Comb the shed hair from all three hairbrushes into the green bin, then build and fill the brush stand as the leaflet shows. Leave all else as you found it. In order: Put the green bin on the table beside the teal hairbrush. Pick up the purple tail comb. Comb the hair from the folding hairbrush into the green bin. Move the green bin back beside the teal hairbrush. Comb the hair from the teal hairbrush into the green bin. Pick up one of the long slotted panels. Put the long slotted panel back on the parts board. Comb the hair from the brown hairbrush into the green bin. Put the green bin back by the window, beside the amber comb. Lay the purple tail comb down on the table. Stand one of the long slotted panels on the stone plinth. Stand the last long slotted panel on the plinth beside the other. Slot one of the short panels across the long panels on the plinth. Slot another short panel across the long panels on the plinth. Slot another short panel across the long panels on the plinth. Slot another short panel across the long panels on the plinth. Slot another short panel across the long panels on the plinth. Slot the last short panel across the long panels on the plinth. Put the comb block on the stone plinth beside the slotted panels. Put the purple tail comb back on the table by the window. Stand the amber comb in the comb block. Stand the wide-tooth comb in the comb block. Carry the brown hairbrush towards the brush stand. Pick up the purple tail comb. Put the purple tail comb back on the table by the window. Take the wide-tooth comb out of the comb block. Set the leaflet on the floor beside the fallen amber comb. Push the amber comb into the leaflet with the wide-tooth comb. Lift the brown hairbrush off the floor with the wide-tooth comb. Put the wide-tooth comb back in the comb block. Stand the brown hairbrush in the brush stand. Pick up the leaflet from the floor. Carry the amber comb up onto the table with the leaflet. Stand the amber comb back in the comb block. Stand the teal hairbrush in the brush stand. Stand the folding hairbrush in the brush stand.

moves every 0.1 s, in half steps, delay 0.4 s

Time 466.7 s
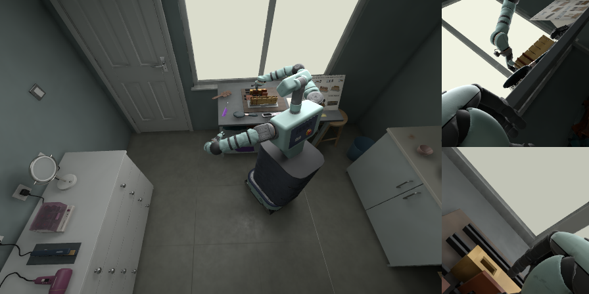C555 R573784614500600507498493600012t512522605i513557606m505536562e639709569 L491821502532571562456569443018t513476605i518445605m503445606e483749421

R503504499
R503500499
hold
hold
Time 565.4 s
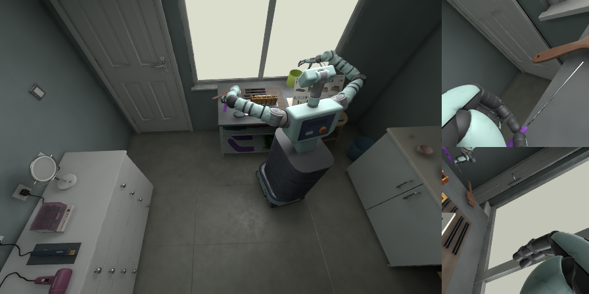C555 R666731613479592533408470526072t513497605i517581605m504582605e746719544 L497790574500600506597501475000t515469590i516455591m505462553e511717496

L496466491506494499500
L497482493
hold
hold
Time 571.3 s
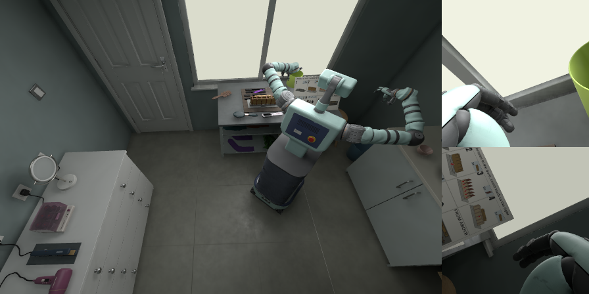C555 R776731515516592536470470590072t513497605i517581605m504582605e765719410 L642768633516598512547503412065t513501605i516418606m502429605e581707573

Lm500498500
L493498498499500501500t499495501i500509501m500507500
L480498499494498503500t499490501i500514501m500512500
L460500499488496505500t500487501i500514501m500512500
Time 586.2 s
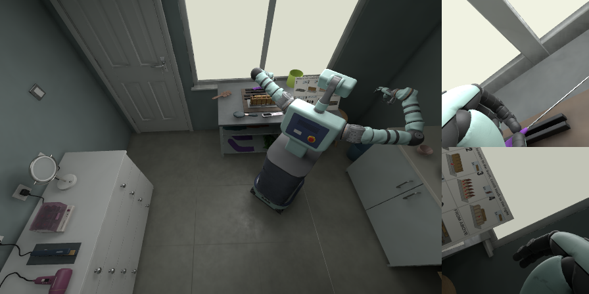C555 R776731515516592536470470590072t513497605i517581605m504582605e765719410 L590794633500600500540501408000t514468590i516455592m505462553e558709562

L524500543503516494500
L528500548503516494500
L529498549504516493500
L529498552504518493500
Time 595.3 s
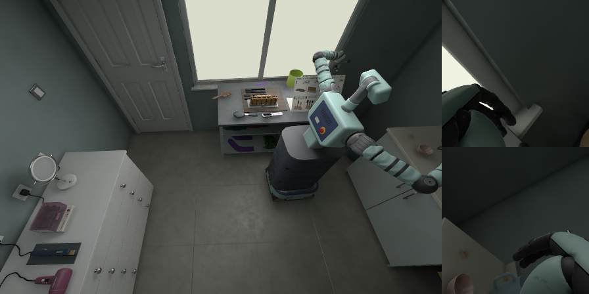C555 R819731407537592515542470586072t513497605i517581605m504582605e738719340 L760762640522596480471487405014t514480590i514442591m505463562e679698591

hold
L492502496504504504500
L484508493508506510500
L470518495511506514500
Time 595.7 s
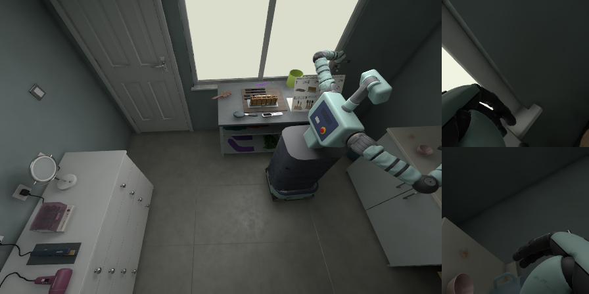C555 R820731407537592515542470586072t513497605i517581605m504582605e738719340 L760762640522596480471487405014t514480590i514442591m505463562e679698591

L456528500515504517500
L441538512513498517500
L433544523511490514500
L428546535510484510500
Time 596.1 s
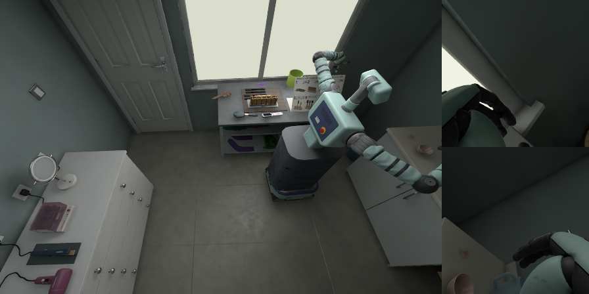C555 R820732407536592515542470586072t513497605i517581605m504582605e738719340 L757764639517597484469489406014t514480590i514442591m505463562e679698591

L424548543506480506500
L424550545504478506500
L426550545506478506500
L434550539506480504500
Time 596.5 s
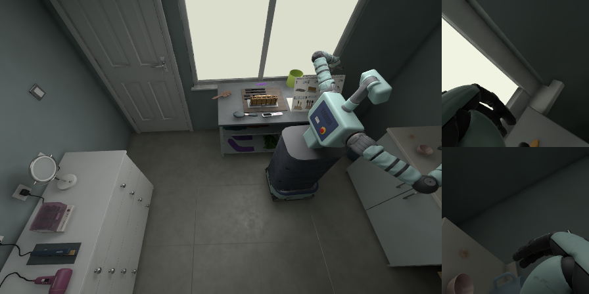C555 R820731407537592515542470586072t513497605i517581605m504582605e738719340 L744774643506600494473495404014t514480590i514442591m505463562e676697590

L445550532506482504500
L461548520504488504500
L477542513502492502500
L488532505
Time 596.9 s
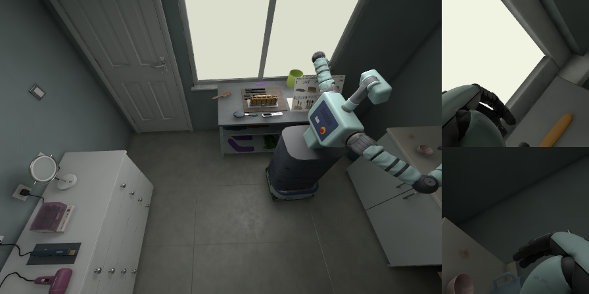C555 R820731407537592515542470586072t513497605i517581605m504582605e738719340 L728786653502600498489498401014t514480590i514442591m505463562e677698591

L496520500
L498506498
L498498498
hold
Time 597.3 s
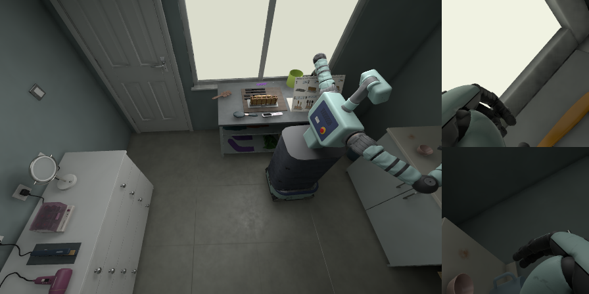C555 R820731407536592515542470586072t513497605i517581605m504582605e738719340 L721796658500600499498499400014t514480590i514442591m505463562e682703593

hold
L500504498
L500512498
L498522500500498500500
L498528500
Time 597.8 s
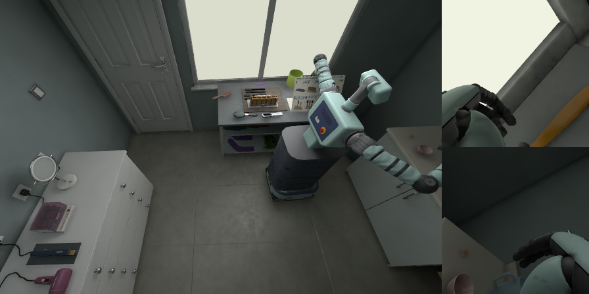C555 R820731407537592515542470586072t513497605i517581605m504582605e738719340 L720799658500600500498500400014t514480590i514442591m505463562e683704593

L500528500502498500500
L500526498
L498518498
L498510498
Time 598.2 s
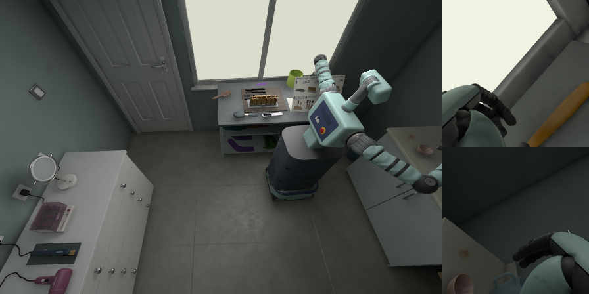C555 R820731407537592515542470586072t513497605i517581605m504582605e738719340 L721802658500600500498500400014t514480590i514442591m505463562e685706594

hold
hold
Li500501500
Lt500497499i500504499m500500498
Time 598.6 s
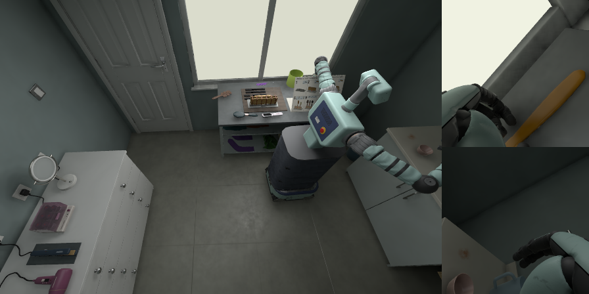C555 R820731407536592515542470586072t513497605i517581605m504582605e738719340 L721808658500600500499500400014t514480590i514442591m505463562e688710595

Lt500496499i501505499m500500497
Lt501495499i501505499
Lt500496499i500504499m500500497
Lt500496500i500503500
L498498500t500497500i500503500m500500497
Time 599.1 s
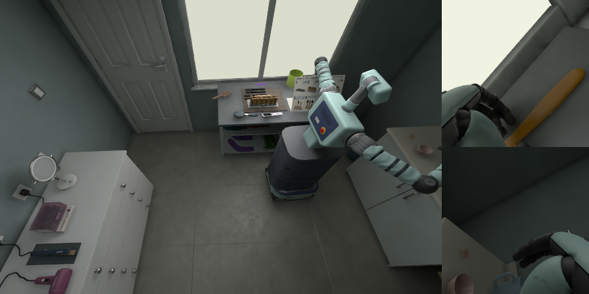C555 R820731407537592515542470586072t513497605i517581605m504582605e738719340 L721809658500600501499501400013t514479590i514443591m505463562e688711595

Lt500497500i500503500
Lt500497500i500503500m500500497
Lt500499500i500501500
Lt500498500i500502500
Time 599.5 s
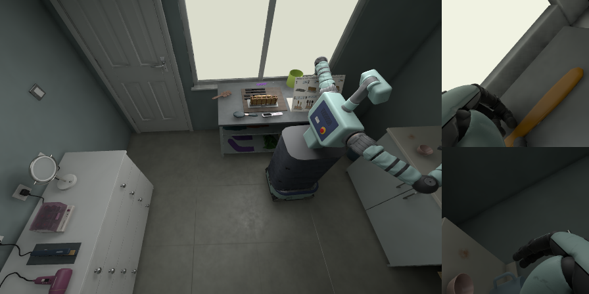C555 R820731407537592515542470586072t513497605i517581605m504582605e738719340 L721809658500600500499500400005t514474589i515449589m505463558e688711595

hold
Lm500500501
Li500503500
hold
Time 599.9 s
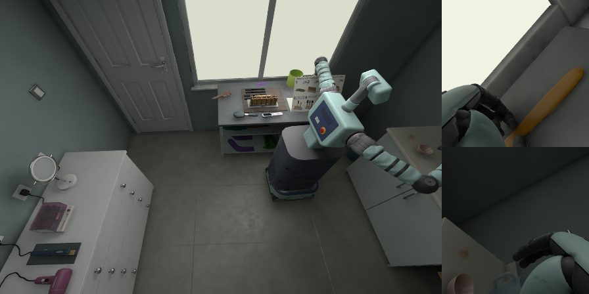C555 R820731407537592515542470586072t513497605i517581605m504582605e738719340 L721809658500600500499500400003t514472589i515450590m505463554e688711595

Lt501497499m500500501
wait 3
L500498498
L502494498
L502490498
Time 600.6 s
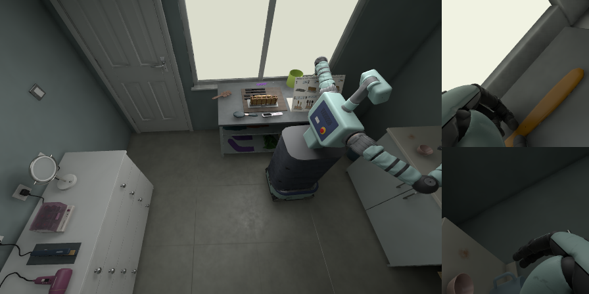C555 R820731407537592515542470586072t513497605i517581605m504582605e738719340 L721808658500600500499500400002t515472590i515450591m505463556e688711595

L502486498t500496499i501504498
L504482498i501505498m500500499
L504478498t500495498i501506497m500499498
L502474500
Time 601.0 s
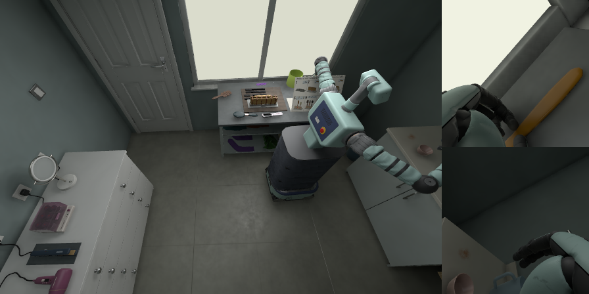C555 R820731407536592515542470586072t513497605i517581605m504582605e739719340 L721808658500600500499500400002t515472590i515450591m505463556e688710595

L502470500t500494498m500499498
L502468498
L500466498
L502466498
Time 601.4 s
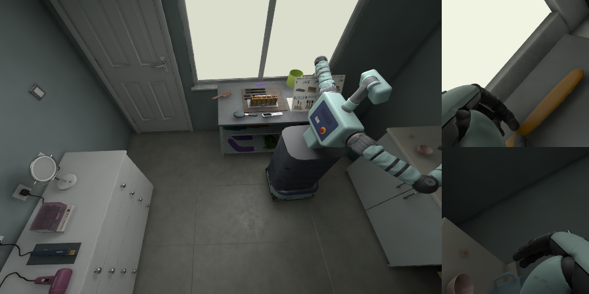C555 R820731407537592515542470586072t513497605i517581605m504582605e738719340 L722805658500600500499500400002t515472590i515451592m505463555e687709595

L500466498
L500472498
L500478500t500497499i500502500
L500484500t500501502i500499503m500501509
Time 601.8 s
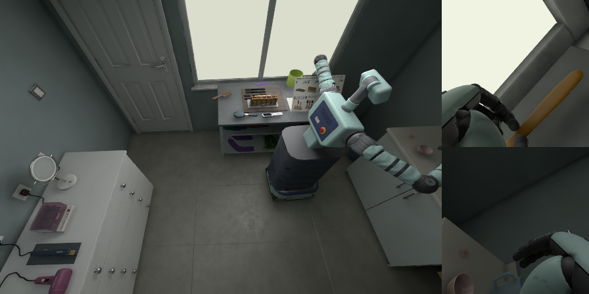C555 R820731407537592515542470586072t513497605i517581605m504582605e738719340 L723799658500600500499500400002t515471590i515451591m505462553e685705594

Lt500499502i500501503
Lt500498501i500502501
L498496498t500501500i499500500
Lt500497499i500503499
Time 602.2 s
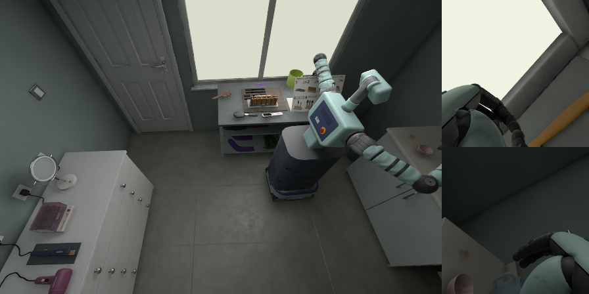C555 R820731407537592515542470586072t513497605i517581605m504582605e738719340 L723794658500600500499500400000t515466588i516456589m506462553e682703593

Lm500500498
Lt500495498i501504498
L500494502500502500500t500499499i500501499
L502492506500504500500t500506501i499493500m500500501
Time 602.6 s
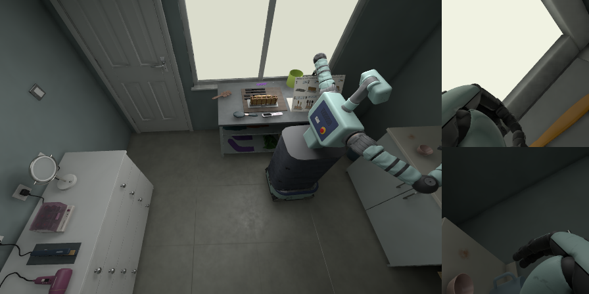C555 R820731407537592515542470586072t513497605i517581605m504582605e738719340 L723793658500600500499500400000t515466590i516456592m506463562e682702593

L506496508500506500500t499512501i498487500
L508506508500508500500t500513501i499487500m500500502
L506516508500508500500i499492500
L506522506t500504500
L504518504500502498500t500501499
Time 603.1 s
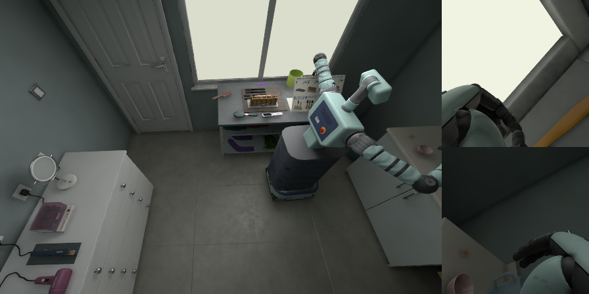C555 R820731407537592515542470586072t513497605i517581605m504582605e738719340 L724792659500600500498500400000t515467590i516455592m506463560e682702593

L500514500
L498508498
hold
hold
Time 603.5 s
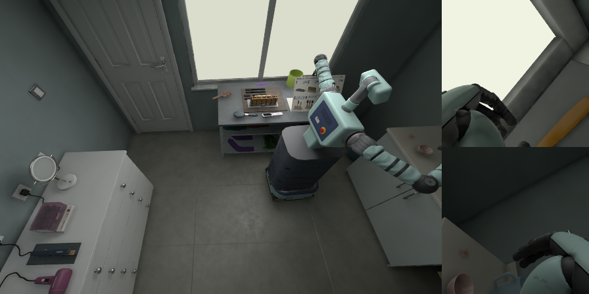C555 R820731407537592515542470586072t513497605i517581605m504582605e738719340 L726796661500600500493500400013t514479591i514443592m506463562e685705594

L498502498
L498512498
L500522500
L500528500500502502500
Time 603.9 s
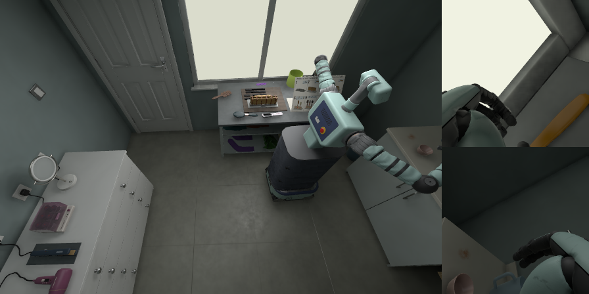C555 R820731407537592515542470586072t513497605i517581605m504582605e738719340 L726799661501600500492500400013t514479590i514443592m506463562e686707594

L498528500
L498526498
L498518498
L498510498
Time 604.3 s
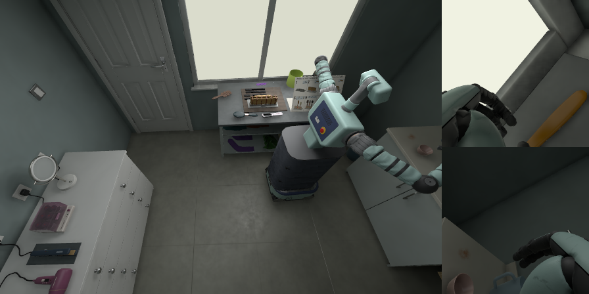C555 R820731407537592515542470586072t513497605i517581605m504582605e738719340 L726802661501600500492500400013t514479590i514443592m506463562e688709595

hold
L498500498
Li500499501
hold
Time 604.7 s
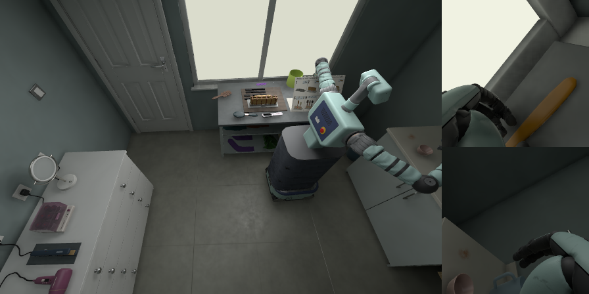C555 R820731407537592515542470586072t513497605i517581605m504582605e738719340 L726808661500600499492499400013t514479590i514443592m506463562e691713595

Lt500498500i500502501
Lt500495500i500504501
hold
Li500504500
Li500504500
